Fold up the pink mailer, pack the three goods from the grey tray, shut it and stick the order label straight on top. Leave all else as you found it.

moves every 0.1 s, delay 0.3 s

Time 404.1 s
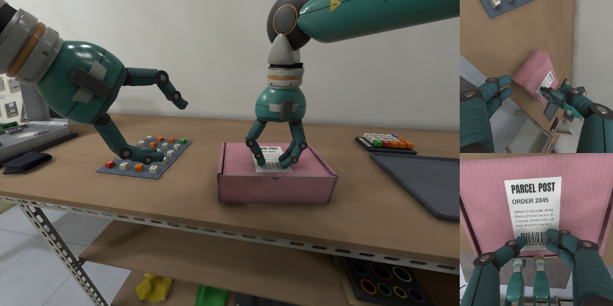C528 R523545331499600502600501498030t500476646i512523646m488523646e581475284 L472524319549567556543426551079t500549645i512453646m488452647e377476255 E500528

R501506494
R501507491
R501507490i500500501
R501507490t500499501
R501507492
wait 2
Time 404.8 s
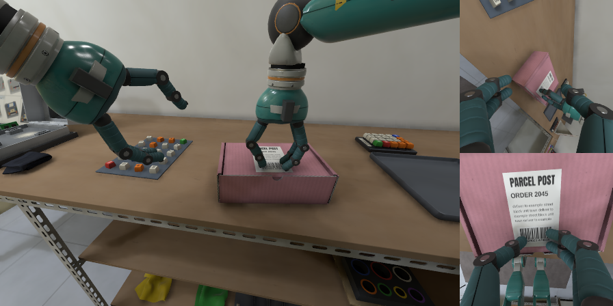C528 R523545328499600502600501498030t500476645i512523646m488523646e583475283 L472524319549567556543426551079t500549645i512453646m488452647e377476255 E500528

hold
R501494504t500503500i500496500m500496500
R501493508t500511500i500489500m500489500
R501494515499500500500m500489500
R501499519t500506498i500495499m500496499
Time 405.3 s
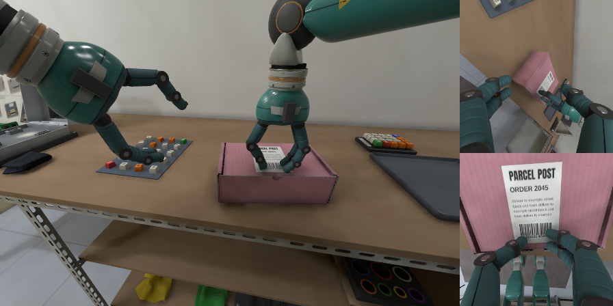C528 R523545327500600502600500498029t500477645i512522647m488523646e583475283 L472524319549567556543426551079t500549645i512453646m488452647e378476255 E500528

R500499521499500500500t500502500i500497500m500498500
R500500521t500503499i500497499m500498499
R501500522499499499500t500509497i500493498m500493498
R501500522499499499500t500499500i500499500m500500501
R500501522499500500500t500504499i500496499m500497499
